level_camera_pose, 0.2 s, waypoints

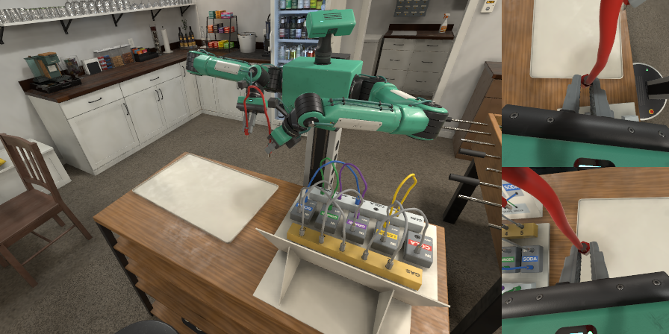R -36 440 880, -24 79 -57, -92 0 39, 14. L 44 436 727, -46 79 41, 67 2 74, 14. Base. Camera 775, -3 57 82, 100 5 0
R491610470476579443408500539014 L511609432454579541567502574014 B500500500

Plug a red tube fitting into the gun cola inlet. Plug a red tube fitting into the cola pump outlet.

R491610470476579443408500539000 L511609432453579541567502574000 B485563503
